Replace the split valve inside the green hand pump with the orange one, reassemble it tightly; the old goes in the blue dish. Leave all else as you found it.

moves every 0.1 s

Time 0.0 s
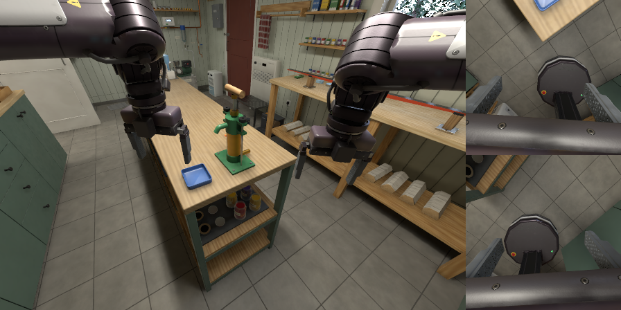C537 R555581323500600500599500483110e590504255 L458572332500600500599500483110e412502272

R500499499 L500499499
R500497499 L500497499
R500491499e499492502 L500490499e502491502
R500482498e499483502 L500482498e502482502
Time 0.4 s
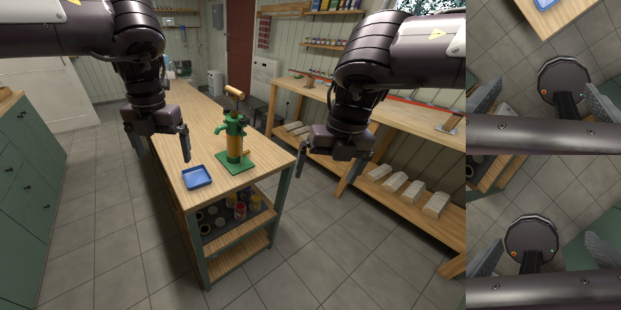C537 R555580323500600500599500483110e589505255 L458571332500600500599500483110e412503272

R500476498e498479502 L501476498e503478502
R501474498e497479501 L500474498e504478501
R501477499e497480502 L500477499e503479502
R500480499e498481503 L500480499e502480503
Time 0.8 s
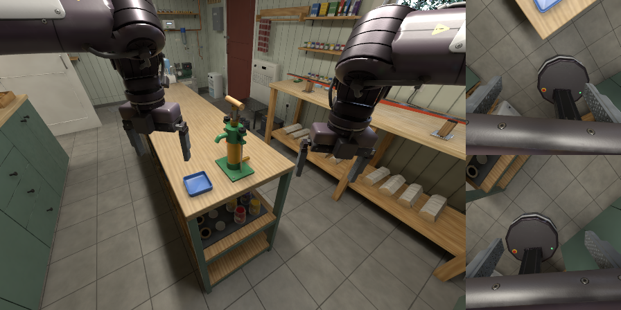C537 R555579323500600500599500483110e589504255 L458570332500600500599500483110e412503272

R500481499e499481503 L501481499e502480503
R500485499e500482503 L501484499e500482504
R500492498e501489504 L500492498e499489504
Re500497503
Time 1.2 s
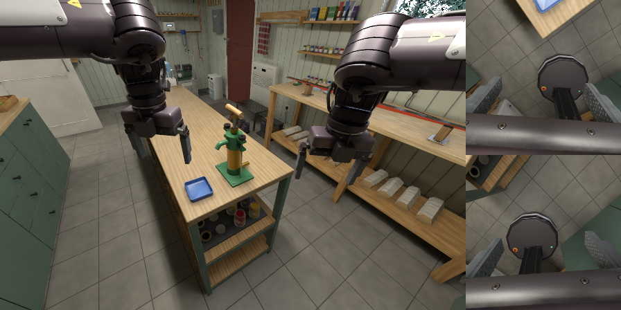C537 R555581323500600500599500483110e590504255 L458572332500600500599500483110e412503272

hold
hold
hold
hold
B500502499
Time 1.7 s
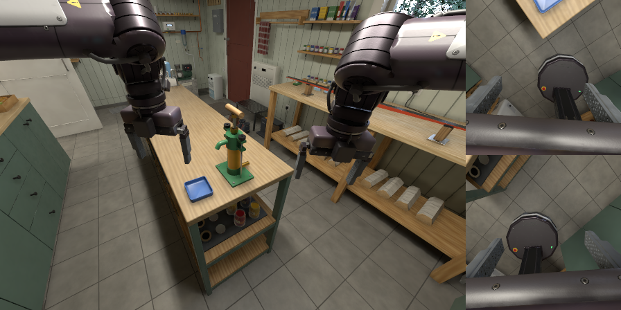C537 R555581323500600500599500483110e590504255 L458572332500600500599500483110e411503272

B501506496
B502512492
B503518488
B503523484
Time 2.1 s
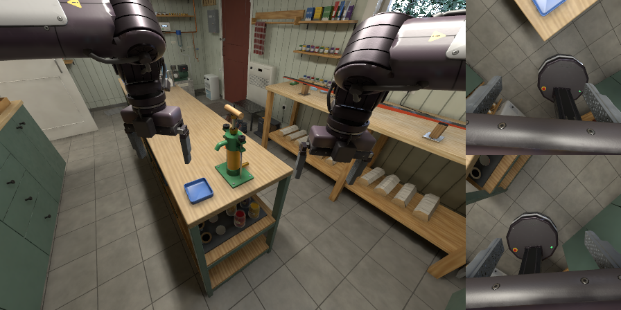C537 R555581323500600500599500483110e590504255 L458572332500600500599500483110e412503272

B504527481
B505532478
B506537475
B506541472
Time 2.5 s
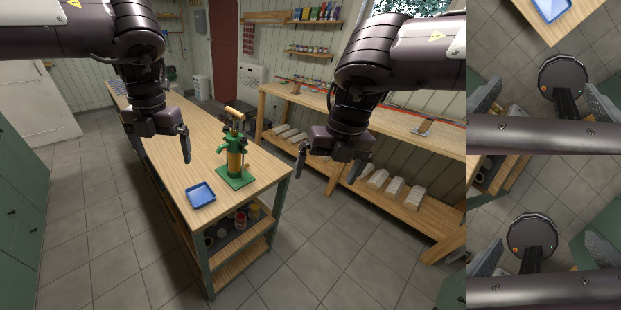C537 R555581323500600500599500483110e591504256 L458572332500600500599500483110e412503271

B507545469
B508548467
B508551465
B509555462
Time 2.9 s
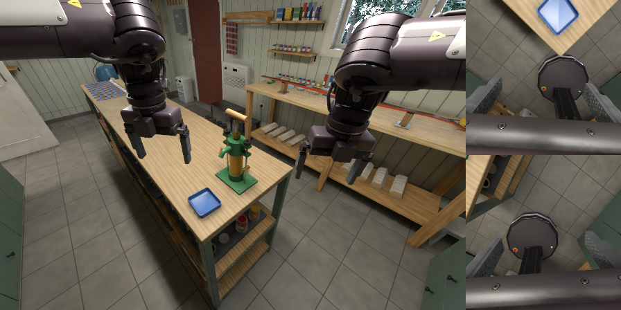C537 R555581323500600500599500483110e592504256 L458572332500600500599500483110e413503270

B510558460
B510559459
B511561458
B511563457
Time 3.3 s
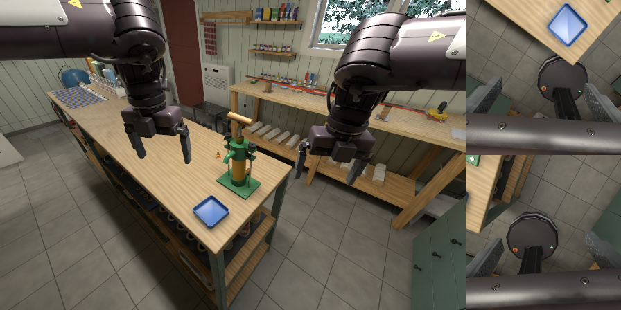C537 R555581323500600500599500483110e592504256 L458572332500600500599500483110e414503270

B511564456
B511564456
B511564456
B511564456
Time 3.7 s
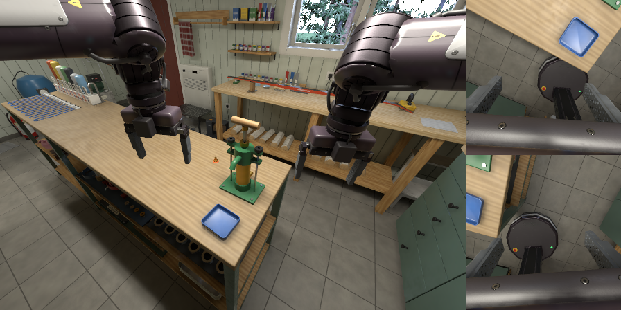C537 R555581323500600500599500483110e592504256 L458572332500600500599500483110e414503270

B511563456
B511562457
R501500499 B510560459
B510558460
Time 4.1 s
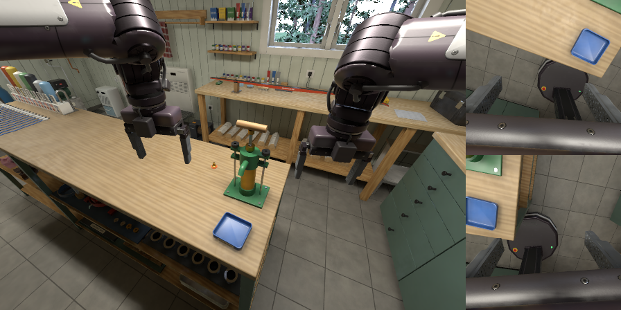C537 R555581323500600500599500483110e592504255 L458572332500600500599500483110e414502270

B510556461
B509554463
B508550466
B507546469
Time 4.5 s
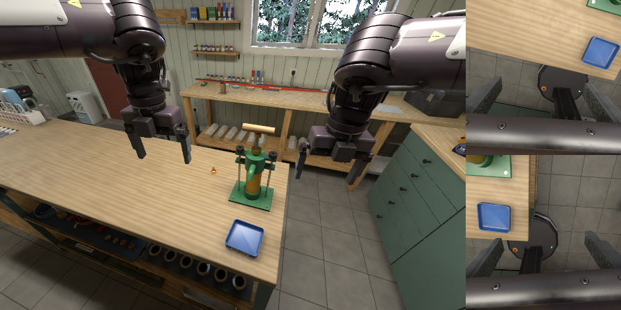C537 R555581323500600500599500483110e592504255 L458572332500600500599500483110e414502270

B507542471
B506538473
B505534477
B504529480
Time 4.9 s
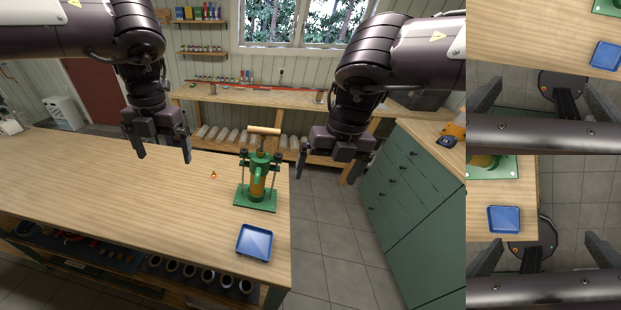C537 R555581323500600500599500483110e591504255 L458572332500600500599500483110e413502271

B504524483
B503519486
B502514490
B501509494
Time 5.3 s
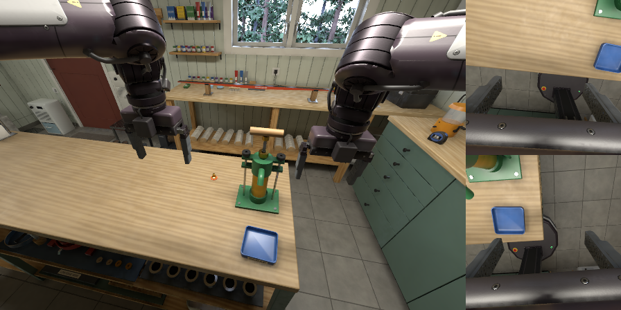C537 R555581323500600500599500483110e591504255 L458572332500600500599500483110e412502272

hold
hold
hold
hold
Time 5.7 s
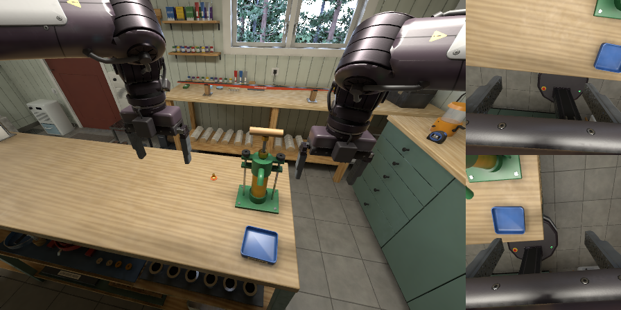C537 R555581323500600500599500483110e589504255 L458572332500600500599500483110e411502272

hold
hold
hold
L498498500501500499500
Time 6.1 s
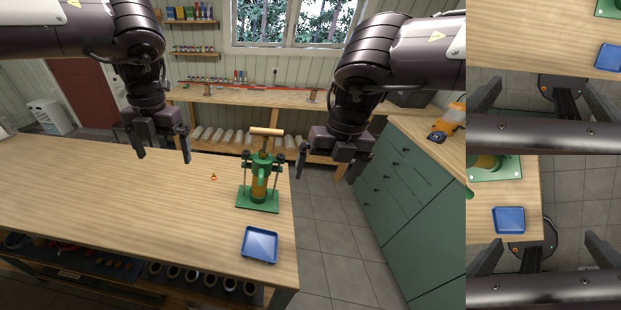C537 R555581323500600500599500483110e590504255 L458572332500600500599500483110e412502272

L493496502501499498500
L487493504502499496500
L482491506503499494500e487502490
L476490507504499492500e484503486
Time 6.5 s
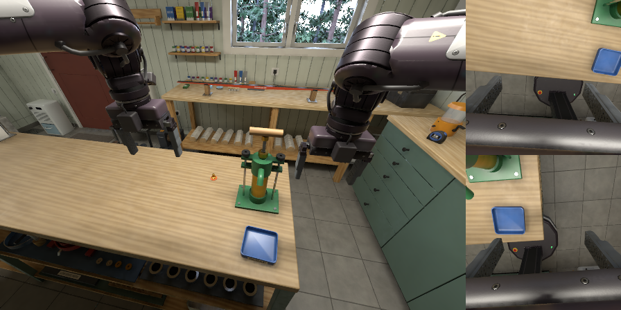C537 R555581323500600500599500483110e590504255 L451569335508600503599493485110e406504269

L471489508504499490500e479507484
L467489508505499489500e476511483
L464490508507499487500e473515481
L462493508508500485500e471520480
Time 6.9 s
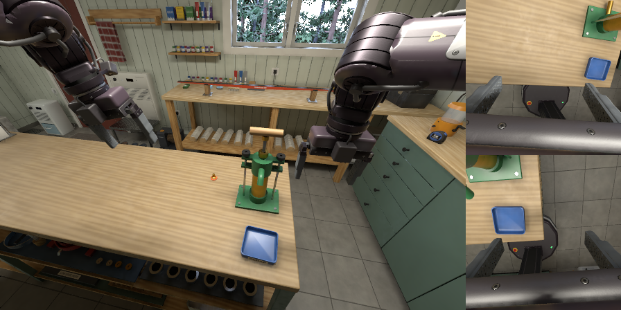C537 R555581323500600500599500483110e590504255 L436565339527596512596475484110e395509260

L462496507508501485500e471525481
L463501507510502484500e471530482
L467506507511503482500e471535483
L472511507511505482500e474539487
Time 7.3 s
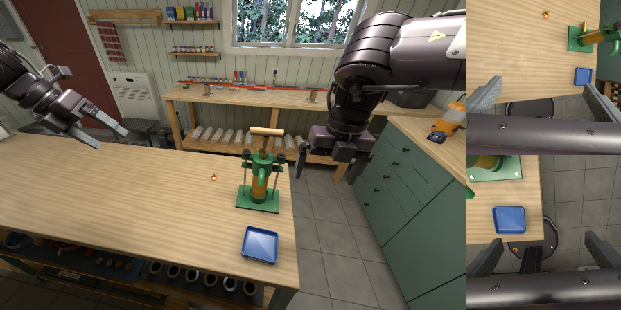C537 R555581323500600500599500483110e590504255 L420566343552582524585454475110e382523251

L479517507512506482500e477545492
L489522510514507481500e481549497
L500525512514509482500e485550503
L509526514515510484500e490551510
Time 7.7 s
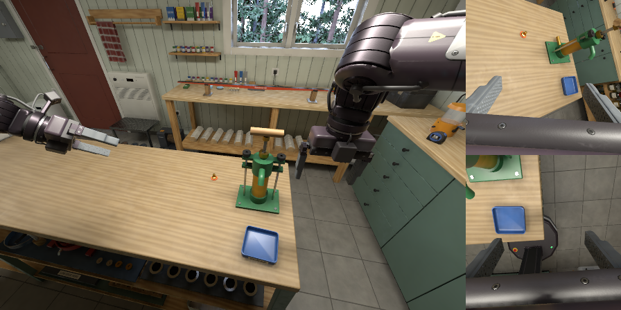C537 R555581323500600500599500483110e590504255 L417577349576558530565439454110e373544249

L517526516517511487500e496549516
L524524517518511490500e502546520
L532522517518512492500e507542526
L541520517517512494500e512539531
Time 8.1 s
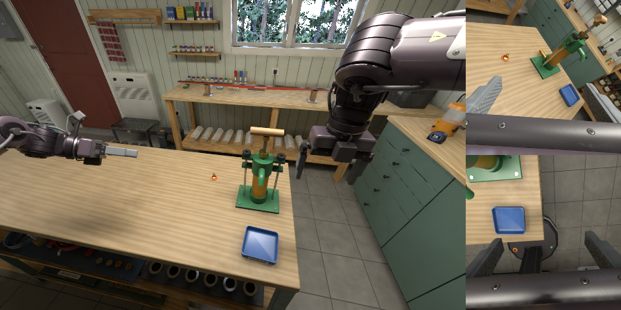C537 R555581323500600500599500483110e590504255 L428587358589537528544447428110e373564258

L549513517518513495500e516532535
L553511514517514496500e520525536
L555506513517513498500
L556502510517513499500
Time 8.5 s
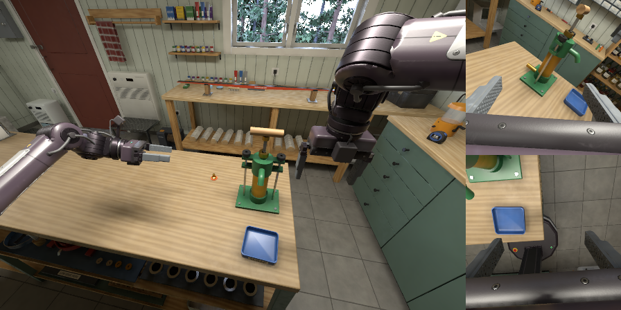C537 R555581323500600500599500483110e590504255 L452592364595526516525467409110e381576272

L554499506516513499500
L551498504515511500500
L546497502514510500500
L540495499512509501500
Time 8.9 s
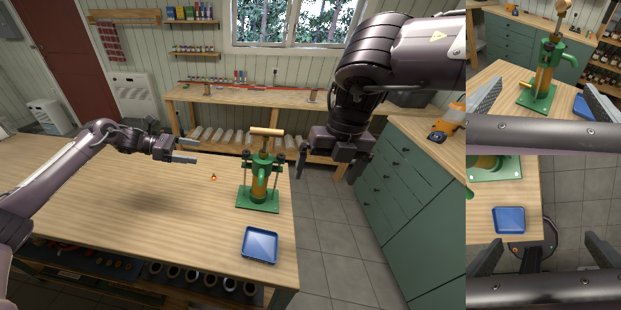C537 R555581323500600500599500483110e590504255 L473591367597523504507489401110e391579285

L532495499510508501500
L525496498508506501500
L519497498506504501500
L511498497
